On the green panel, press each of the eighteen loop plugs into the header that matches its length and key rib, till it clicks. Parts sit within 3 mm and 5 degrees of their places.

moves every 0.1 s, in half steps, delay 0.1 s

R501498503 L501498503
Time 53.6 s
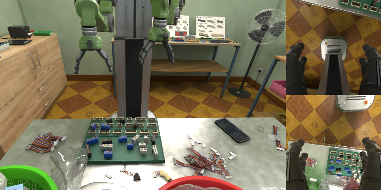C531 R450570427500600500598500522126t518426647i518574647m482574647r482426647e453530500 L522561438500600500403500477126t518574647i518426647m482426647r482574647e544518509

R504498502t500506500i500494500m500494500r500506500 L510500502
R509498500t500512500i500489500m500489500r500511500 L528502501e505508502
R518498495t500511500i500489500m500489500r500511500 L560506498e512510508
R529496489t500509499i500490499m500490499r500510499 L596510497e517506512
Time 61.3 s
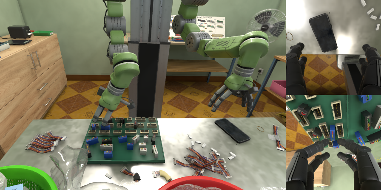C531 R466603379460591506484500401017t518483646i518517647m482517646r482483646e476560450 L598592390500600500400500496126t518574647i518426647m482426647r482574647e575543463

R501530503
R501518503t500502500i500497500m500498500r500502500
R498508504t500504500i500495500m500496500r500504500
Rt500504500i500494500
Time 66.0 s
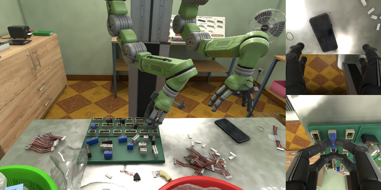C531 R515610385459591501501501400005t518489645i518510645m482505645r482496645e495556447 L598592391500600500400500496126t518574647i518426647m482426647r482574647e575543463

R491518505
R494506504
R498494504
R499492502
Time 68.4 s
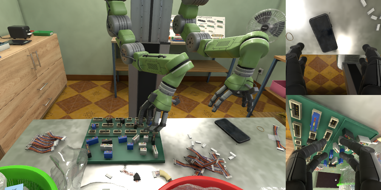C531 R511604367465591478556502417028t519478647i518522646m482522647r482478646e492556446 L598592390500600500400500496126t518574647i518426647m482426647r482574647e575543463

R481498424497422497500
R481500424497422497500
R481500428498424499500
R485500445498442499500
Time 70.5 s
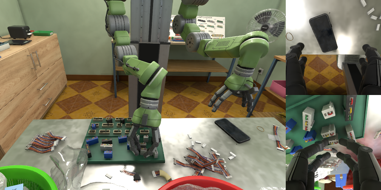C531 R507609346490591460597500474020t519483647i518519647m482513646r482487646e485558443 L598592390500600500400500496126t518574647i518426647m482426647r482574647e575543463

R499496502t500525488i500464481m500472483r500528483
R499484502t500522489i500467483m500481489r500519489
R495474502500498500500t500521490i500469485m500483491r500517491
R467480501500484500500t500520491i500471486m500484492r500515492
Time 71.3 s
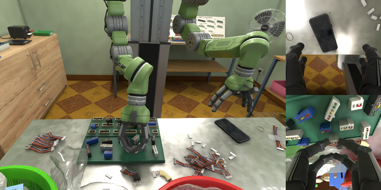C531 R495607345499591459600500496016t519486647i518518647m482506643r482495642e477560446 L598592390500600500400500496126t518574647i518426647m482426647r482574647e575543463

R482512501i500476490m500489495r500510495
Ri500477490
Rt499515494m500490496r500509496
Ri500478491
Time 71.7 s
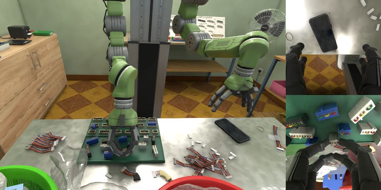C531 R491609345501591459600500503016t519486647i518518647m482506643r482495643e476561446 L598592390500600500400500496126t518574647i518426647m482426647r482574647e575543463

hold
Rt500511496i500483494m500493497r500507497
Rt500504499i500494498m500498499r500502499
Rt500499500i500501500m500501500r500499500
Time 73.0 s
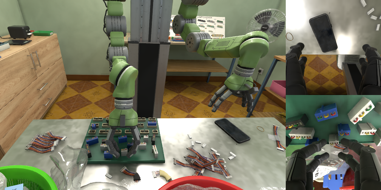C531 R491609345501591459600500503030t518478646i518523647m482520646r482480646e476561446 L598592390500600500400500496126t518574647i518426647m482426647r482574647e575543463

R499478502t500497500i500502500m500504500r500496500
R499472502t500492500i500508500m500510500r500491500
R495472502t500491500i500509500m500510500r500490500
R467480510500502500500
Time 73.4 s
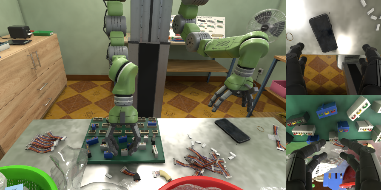C531 R491605345501591459600500503039t518472646i518527647m482527647r482473646e476560446 L598592390500600500400500496126t518574647i518426647m482426647r482574647e575543463

R439492519500508500500
R424500523500510500500
R427502522500510500500
R454502515
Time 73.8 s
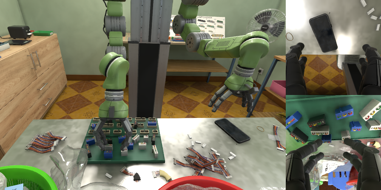C531 R478604348500591459600499498048t518468646i518532647m482532646r482468646e472562450 L598592390500600500400500496126t518574647i518426647m482426647r482574647e575543463

R482500505
hold
hold
hold
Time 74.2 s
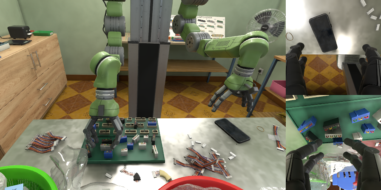C531 R474604349499591459600500496048t518468646i518532647m482532646r482468646e471562451 L598592390500600500400500496126t518574647i518426647m482426647r482574647e575543463

hold
R501498503
hold
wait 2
R499512502
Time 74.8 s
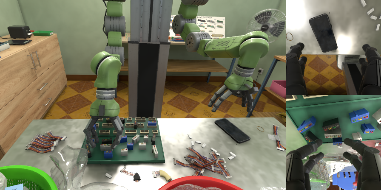C531 R475604349499591459600500496048t518468646i518532647m482532646r482468646e471562451 L598592390500600500400500496126t518574647i518426647m482426647r482574647e575543463

R501526503
R500526504
R499516502t500502500i500497500m500497500r500502500
R499508502t500505500i500495500m500495500r500505500
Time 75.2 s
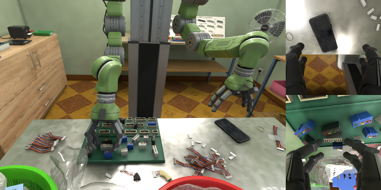C531 R475608350499591459600500496048t518468646i518532647m482532646r482468646e471563451 L598592390500600500400500496126t518574647i518426647m482426647r482574647e575543463

Ri500495500
Rt500505500i500495500m500495500r500505500
Rt500499500i500499500m500495500r500504500
Rr500504500
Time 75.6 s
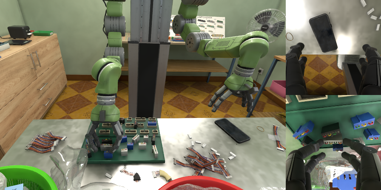C531 R475609350499591459600500496039t518472647i518528647m482526646r482474646e471563452 L598592390500600500400500496126t518574647i518426647m482426647r482574647e575543463

Rt500511497i500483495m500486496r500514496
R499498502t500523492i500468487m500473488r500528488
R499496502t500531487i500459479m500465481r500535481
R499484502t500527489i500463482m500479489r500520489
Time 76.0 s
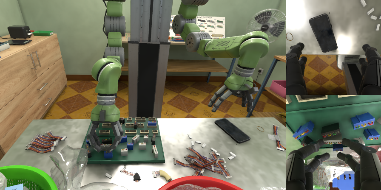C531 R475609350499591459600500496036t518474646i518525646m482506640r482494639e471563452 L598592390500600500400500496126t518574647i518426647m482426647r482574647e575543463

R501474503500496500500t500523491i500467486m500491496r500509496
R515480505500482500500t500520494i500471489m500495499r500505499
R529494509500466500500t500518495i500474491m500497500r500503500
R536510512500456500500t500516495i500476492m500498500r500501500
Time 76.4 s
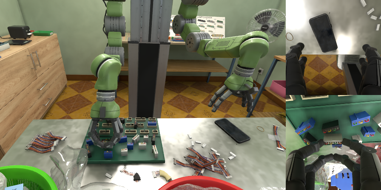C531 R477606350502591459600500505036t518474646i518526646m482506640r482494640e471563452 L598592390500600500400500496126t518574647i518426647m482426647r482574647e575543463

R535516511500456500500t500515495i500479493m500500499r500499500
R521516507500472500500t501513496i500481494m500502500r500498501
R507512503t501512497i500483495m500504501r500497501
hold
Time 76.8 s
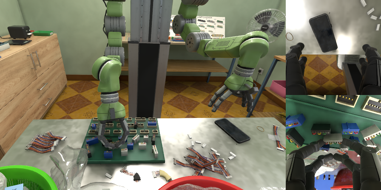C531 R483609352512591461596500529036t518473646i518526646m482508641r482492641e471563452 L598592390500600500400500496126t518574647i518426647m482426647r482574647e575543463

Rr500498501
Rm500500501
Rt500513496i500482495m500499500r500501500
Rt500510497i500486496
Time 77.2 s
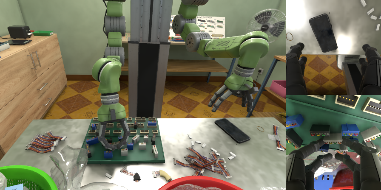C531 R483609352512591461596500529037t519473646i518526646m482510642r482490642e471563452 L598592390500600500400500496126t518574647i518426647m482426647r482574647e575543463

Rt500503499i500495499m500500499r500501500
Rt500499500i500501500m500501500r500499500
Rt500499500i500501500m500502500r500498500
Rt500498500i500501500m500503501r500497500
Rt500498500i500502500m500504501r500496501
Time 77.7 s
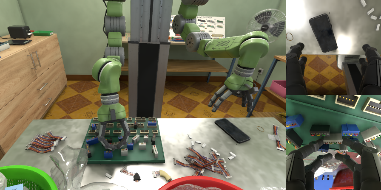C531 R483609352512591461596500529041t519471646i518528647m482511642r482489642e471563452 L598592390500600500400500496126t518574647i518426647m482426647r482574647e575543463

Rt500495500i500505500m500509502r500491502
Ri500505500m500515503r500485503
Rt500498500i500502500m500515503r500485503
Rt500501500m500512502r500489502
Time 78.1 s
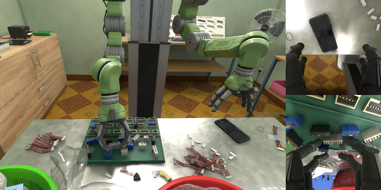C531 R483609352512591461596500529050t519467646i518532647m482524645r482476645e471563453 L598592390500600500400500496126t518574647i518426647m482426647r482574647e575543463

R499498502m500507502r500492502
R499490502m500504501r500495501
R498478504t500502500i500497500m500498501r500502501
R488470512500502500500t500508500i500492500m500491500r500509500
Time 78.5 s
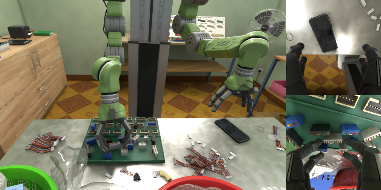C531 R483607352512591461596500529047t519468646i518531647m482531647r482469647e471563452 L598592390500600500400500496126t518574647i518426647m482426647r482574647e575543463

R473472527500504500500t500512500i500488500m500488500r500512500
R447482551500508500500t500512500i500488500m500489500r500511500
R424494573500514500500t500504499i500494498m500494498r500507498
R411498581500516500500t500512496i500481493m500480493r500520493
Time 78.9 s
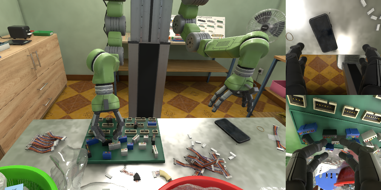C531 R472603361509591460597500523022t519481646i518519646m482518646r482482646e469565461 L598592390500600500400500496126t518574647i518426647m482426647r482574647e575543463

R414500580500514500500t500501500i500498500m500498500r500502500
R436502561502510501500t500508498i500489497m500490497r500510497
R459504539502508501500t500497502i500507503m500508503r500492503
R481502518
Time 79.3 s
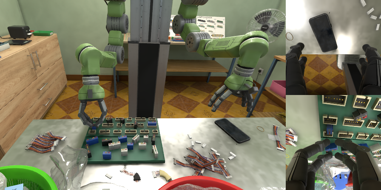C531 R458603374506591459599500515006t519487645i518510644m482509644r482491644e468566473 L598592390500600500400500496126t518574647i518426647m482426647r482574647e575543463

R495502507i500507503
hold
hold
R499512502
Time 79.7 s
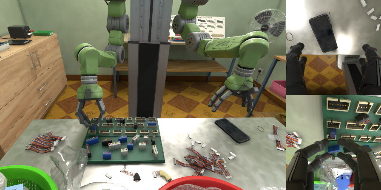C531 R458604374506591460599500514017t519484646i518517647m482517646r482483646e468566473 L598592390500600500400500496126t518574647i518426647m482426647r482574647e575543463

R499524502
R499526502
R499518502t500502500i500497500m500498500r500502500
R499508502t500505500i500495500m500496500r500504500
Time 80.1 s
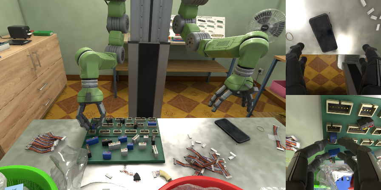C531 R458609374506591460599500515016t519484646i518516647m482517646r482484646e468567474 L598592390500600500400500496126t518574647i518426647m482426647r482574647e575543463

Ri500495500
Rt500505500i500495500m500496500r500504500
Rt499500500i500499499m500496500r500504500
Ri500500499m500496500r500504500
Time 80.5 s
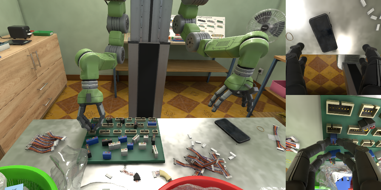C531 R458609375506591460599500514009t519488647i518513647m482512646r482488646e468567474 L598592390500600500400500496126t518574647i518426647m482426647r482574647e575543463

Rm500496500r500504500
Rm500496500r500504500
Rm500496500r500504500
Rm500498500r500502500
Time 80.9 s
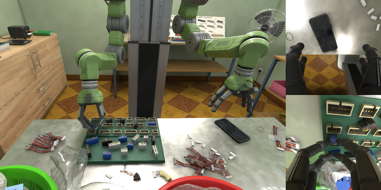C531 R458609375506591460599500514011t518487647i518514647m482507646r482493647e468567474 L598592390500600500400500496126t518574647i518426647m482426647r482574647e575543463

Rt501511495i500484493m500486493r500514493
Rt501521489i500470484m500472482r500528482
R500496500t500528484i500462475m500464473r500536473
R500484500i500464476r500535474
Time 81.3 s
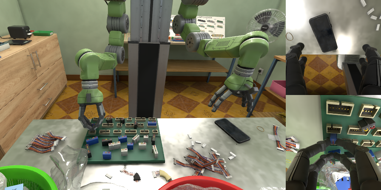C531 R458609374506591460599500514006t519489646i518511645m482505645r482495645e468567474 L598592390500600500400500496126t518574647i518426647m482426647r482574647e575543463

R501470503500498500500m500466475r500534475
R510460507500488500500
R524460511500474500500t500526485i500463476
R547472517500450500500
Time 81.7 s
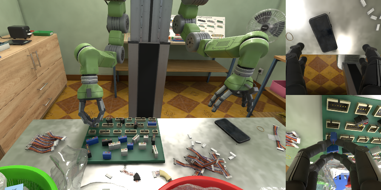C531 R460602375509591460597500523005t518490645i518511645m482505645r482495645e468566473 L598592390500600500400500496126t518574647i518426647m482426647r482574647e575543463

R566490523501428498500
R576498531501416498500
R579498535500414500500
R579500539500412500500
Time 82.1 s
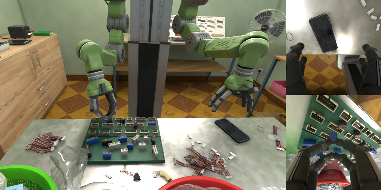C531 R475600382529591471570500571005t518490646i518511645m482505645r482495645e468565473 L598592390500600500400500496126t518574647i518426647m482426647r482574647e575543463

R579500544501412498500
R579500548501414498500
R576500547501418498500
R557512539501438498500e506484492 Le501502498
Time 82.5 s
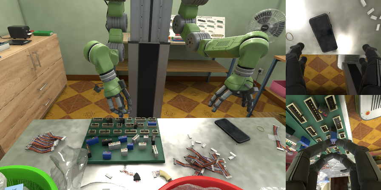C531 R492601391540591493516500599005t518490646i518511645m482505645r482495645e469562470 L598592390500600500400500496126t518574647i518426647m482426647r482574647e575543463

R537526525500460500500
R518528514500480500500
R504518506
R499508502
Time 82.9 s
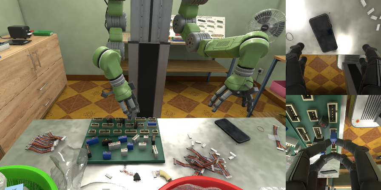C531 R497605395540591501497500600005t518490646i518511645m482505645r482495645e470561470 L598592390500600500400500496126t518574647i518426647m482426647r482574647e575544463

hold
hold
hold
R499500502497502501500
R499504502
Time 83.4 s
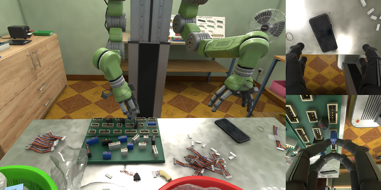C531 R497606395540591500497501600005t518490646i518511645m482505645r482495645e470562471 L598592390500600500400500496126t518574647i518426647m482426647r482574647e575544463

R499508502497502501500
R499512502
R501516503
R501522503
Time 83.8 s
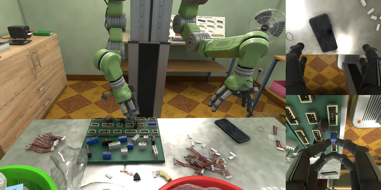C531 R497608395540592499498502600005t518490645i518511645m482505645r482495645e470562472 L598592390500600500400500496126t518574647i518426647m482426647r482574647e575544463

R500528504
R500530504
R500528504
R500518504
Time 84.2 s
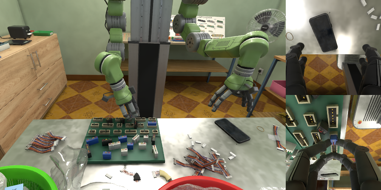C531 R497610395540592498498503600005t518490645i518511645m482505645r482495645e470563472 L598592391500600500400500496126t518574647i518426647m482426647r482574647e575544463

R498506504e500506504 Le499492502
R498494504
R499492502
hold
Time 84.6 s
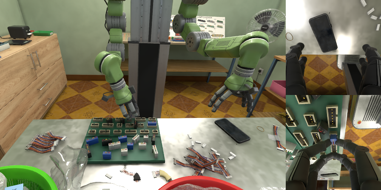C531 R497610395540592499498502600005t518490645i518511645m482505645r482495645e470563472 L598592390500600500400500496126t518574647i518426647m482426647r482574647e575543463

hold
R499494502500500500500
hold
hold
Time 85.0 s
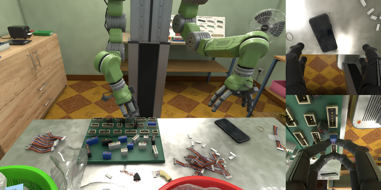C531 R497609395540592500498501600005t518490645i518511645m482505645r482495645e470563472 L598592390500600500400500496126t518574647i518426647m482426647r482574647e575543463

Rt500520489i500471483m500473483r500527483
Rt500507497i500489496m500490496r500510496
Rt500499500i500501500m500501500r500499500
Rt500499500
Rt500499499i500501499m500501499r500499499
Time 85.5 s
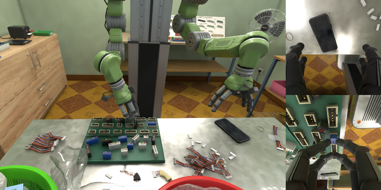C531 R497609395540592499498501600010t518488646i518514646m482507646r482493646e470563471 L598592390500600500400500496126t518574647i518426647m482426647r482574647e575542463

Rt500498499i500501499m500501499r500499499
Rt500497500i500503500m500503500r500497500
hold
Rt500499500m500505500r500495500
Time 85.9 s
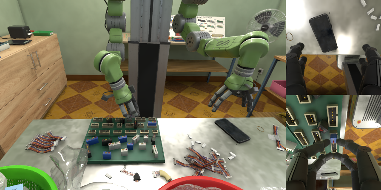C531 R497609395540592499498501600015t518485646i518516646m482509645r482491645e470563471 L598592390500600500400500496126t518574647i518426647m482426647r482574647e575542463

R498490504t500499501i500500501m500506501r500494501
R498480504500498500500t500498501i500501501m500507501r500493501
R496474500500488500500i500501500
R492476499500474500500t500498500r500496501
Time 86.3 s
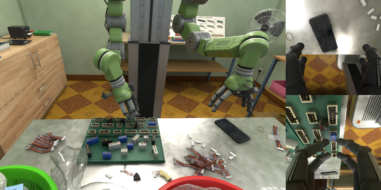C531 R497606395540592501495501600018t518483647i518517647m482516646r482484646e470562470 L598592390500600500400500496126t518574647i518426647m482426647r482574647e575542463

R481484494500452500500i500501500m500502501
R474492490503430499500
R468498488503420499500
R470498489502420501500
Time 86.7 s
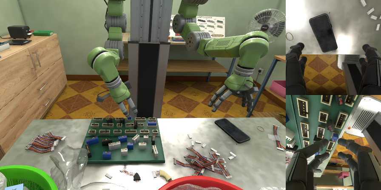C531 R492604393536591519452501588020t518482646i518518646m482518647r482482647e469555458 L598592390500600500400500496126t518574647i518426647m482426647r482574647e575543463

R476500494500438500500
R486500498500460500500
R493502501500482500500
hold
